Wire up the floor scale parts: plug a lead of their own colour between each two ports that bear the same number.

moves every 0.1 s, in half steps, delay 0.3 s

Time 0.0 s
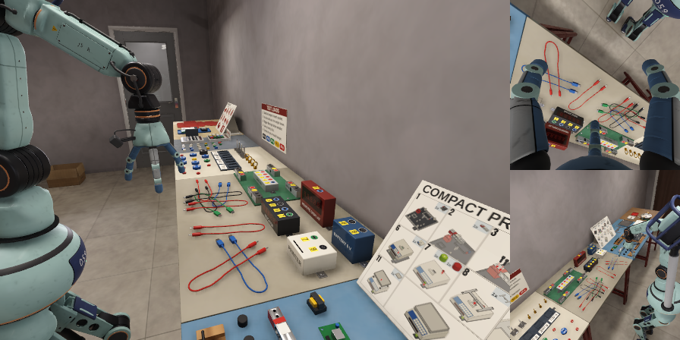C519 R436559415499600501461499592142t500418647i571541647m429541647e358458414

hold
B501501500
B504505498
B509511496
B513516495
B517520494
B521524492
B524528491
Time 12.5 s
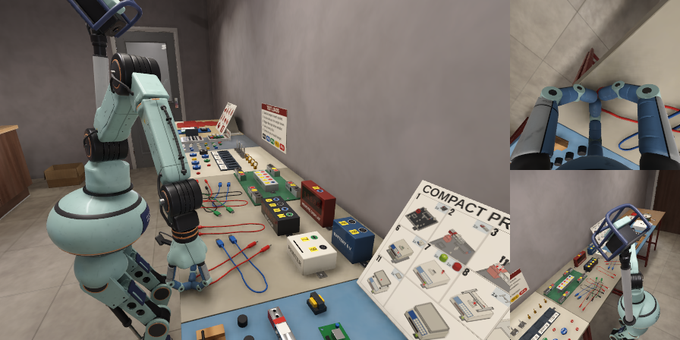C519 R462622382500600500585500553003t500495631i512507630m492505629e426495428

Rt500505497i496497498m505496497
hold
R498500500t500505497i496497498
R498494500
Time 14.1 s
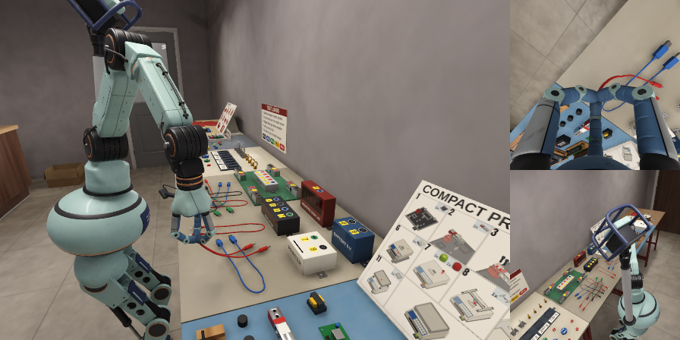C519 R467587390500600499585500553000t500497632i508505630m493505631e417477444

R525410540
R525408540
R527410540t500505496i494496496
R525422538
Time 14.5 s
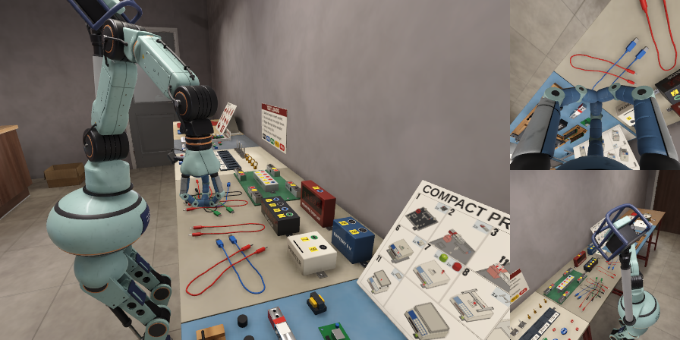C519 R473564400500600499585501553000t500498632i508506631m493506631e412471453

R520442532
R511472515t500504497i497497498m504495497
Rt500500499i501500500m500498499
R500502500
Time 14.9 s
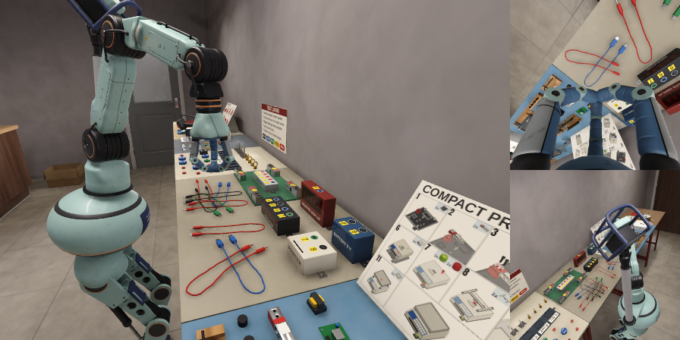C519 R477549407500600499585501553000t500497632i508506631m493506631e410468459

Rm501499499
R498504496t500501499
R489516481498496498500t500497499i501500500m498501500
R480534466498490498500t500489500i504502501m494503501
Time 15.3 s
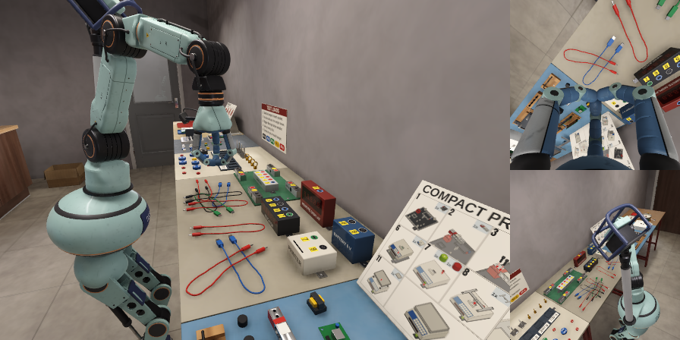C519 R478549408500600500585500553001t500496633i509506631m492506631e410468459

R473564452498482498500t500486500i506503501m492504501
R468592442498474498500
R466604439498470498500
R468606442496470498500
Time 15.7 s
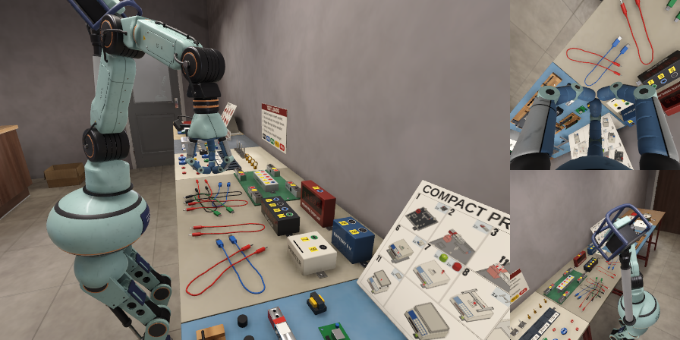C519 R474557401501600499580500559013t500486632i513507632m487508632e410469455

R470608446496470500500t500501500m500499500
R472610448498472500500t500501500m500499500
R473614452500478502500
R477606458500484504500
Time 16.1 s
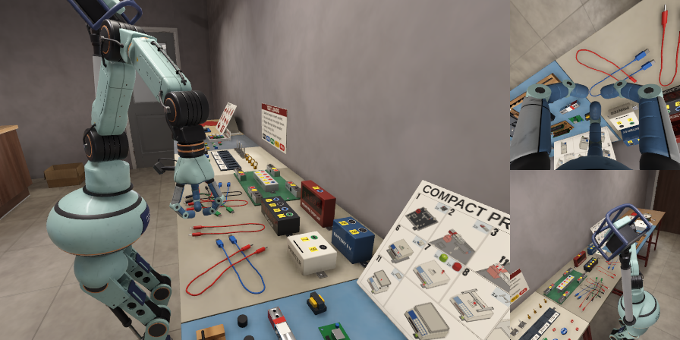C519 R467580388503600498565500576021t500481632i515509632m484510633e414475445

R486582473502490504500
R493556487
R496526496500500502500
hold
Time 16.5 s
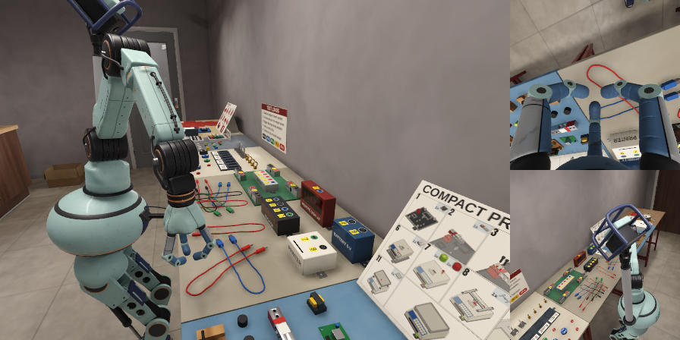C519 R462604378500600500554500584020t500482632i516509632m484509632e420486433

hold
hold
hold
R500524500500506500500
R498546498500512500500
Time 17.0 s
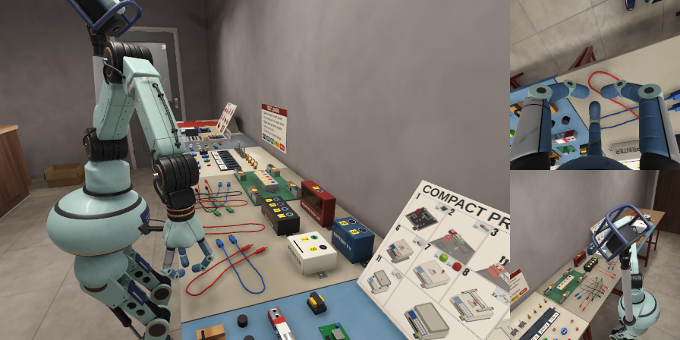C519 R462606378500600500554500584020t500482632i516509632m484509632e421488431

R498554496500514500500
R500552498500514498500
R500544500
R498534500500502500500
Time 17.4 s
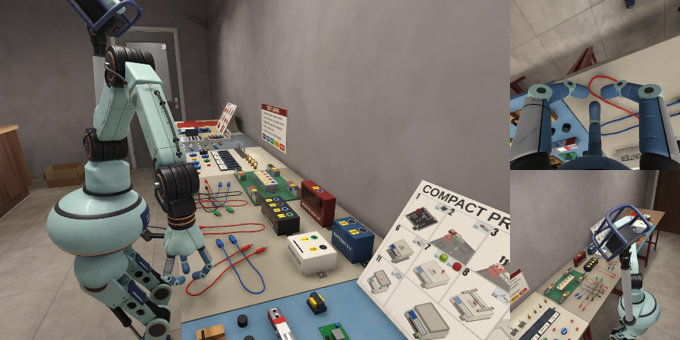C519 R462614378500600500560500580020t500482632i516509632m484509632e424492428

R500520500
R500512500
R500508498i501501502
hold
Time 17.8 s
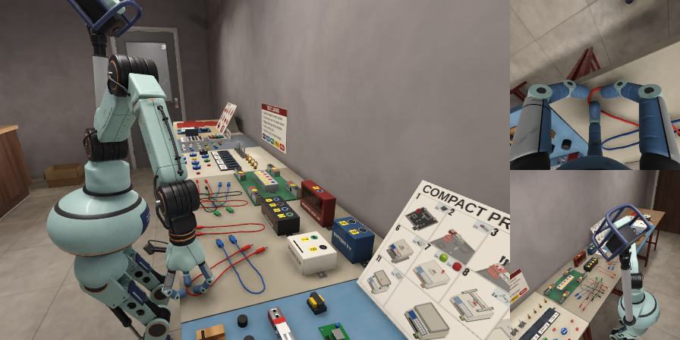C519 R462621378500600500563500578020t500482632i515509631m484509632e426496426

hold
Rt500505500i503502503m504498500
Ri502501502
Rt500505500m504498500
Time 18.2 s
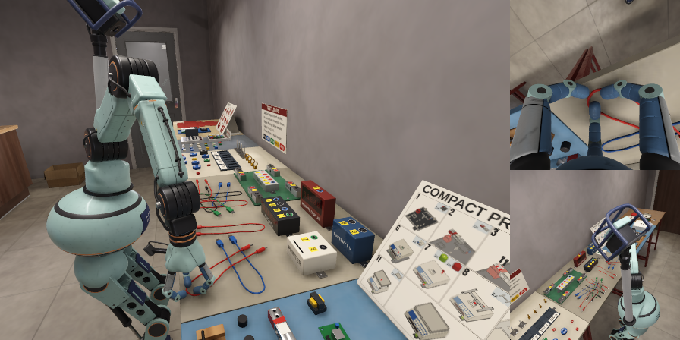C519 R461622378500600500563500578020t500482632i515509630m484509632e426496426

Rt500504500i502501502m504498500
Rt500504500m504498500
Rt500504500i502502503m504498500
Rt500505500m504497500
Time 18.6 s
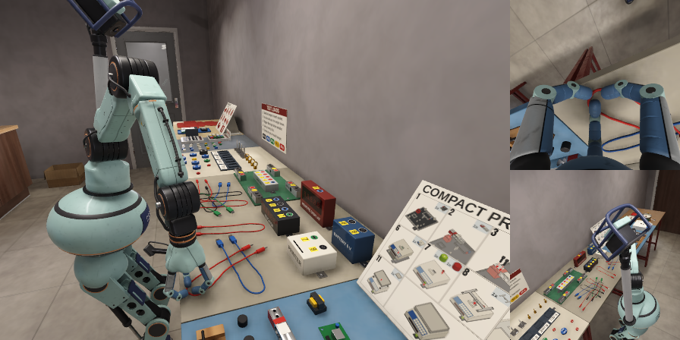C519 R462622378500600500563500578013t500488633i516509630m488507632e426496426

Rt500505500m504497500
Rt500501499i502501502m505497499
Rt500501499m501499499
Rt500505496i496498499m507496495
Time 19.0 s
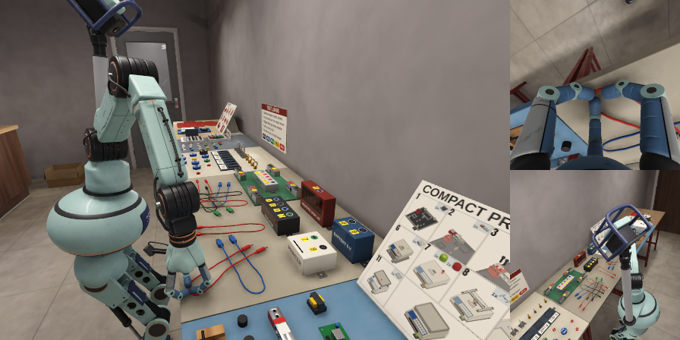C519 R462621377500600500563500578009t500491634i517510631m492505633e426496426

Rt500510494i491495496m511493491
R500506502t500513491i487493493m515491487
hold
hold
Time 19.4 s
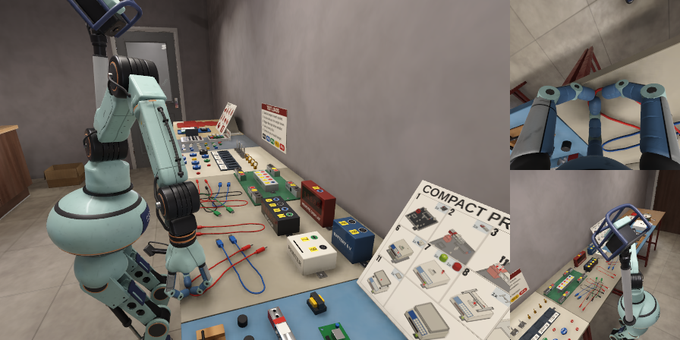C519 R462622377500600500563500578008t500491633i517510630m492504633e426496426

Rt500511492i496497498m515490488
hold
Rm516490488
R500498502
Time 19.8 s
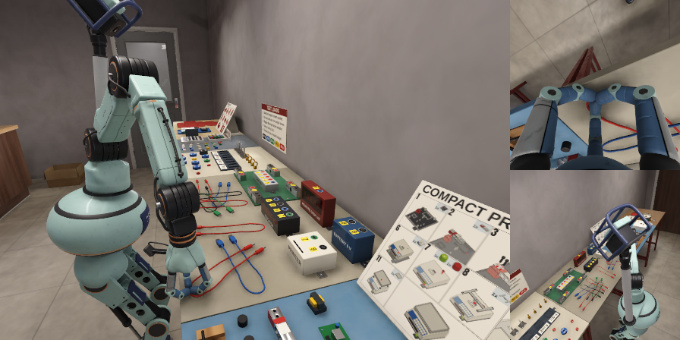C519 R462622377500600500563500578000t500493632i508505627m493505632e426496426

R500490502
R500482500t500512491i496497497
R500472500i495497497
R504448506t500512491
R507424513m517489487
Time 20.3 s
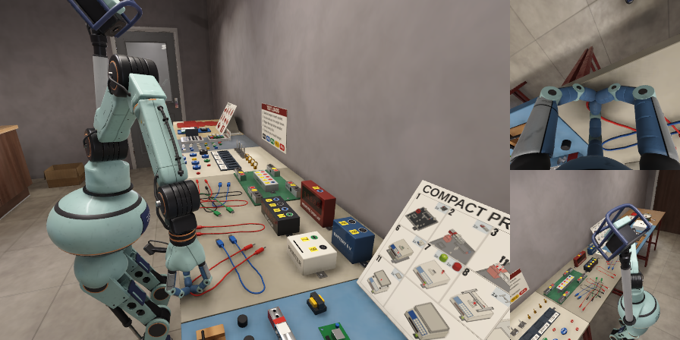C519 R462620378500600500563500578000t500494633i508505627m493505633e425495427

R511414521t500512491m517489486
R514414527
R518416531i495496496
R520416534t500513490
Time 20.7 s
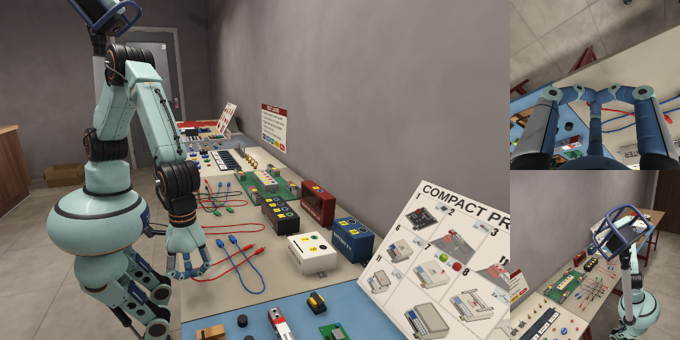C519 R463603381500600500563500578000t500494634i508505628m493505634e422487433

R519418536
R521420536i494496496
R521420538m518488485
R523420538
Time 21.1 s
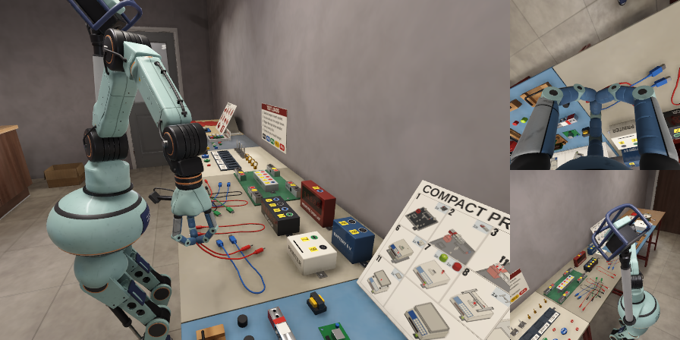C519 R467586388500600500563500578000t500494634i508505628m493506634e417478443

R523418538
R521420540
R521420540
R523422540
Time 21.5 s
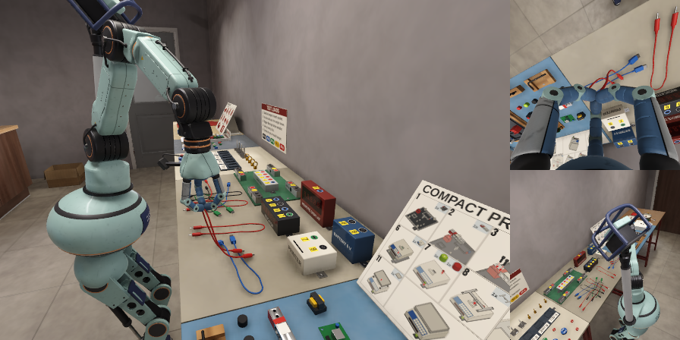C519 R472568396500600500563500578000t500494634i507505628m493506634e413472451

R523432538
R522444534
R513458521
R504472506
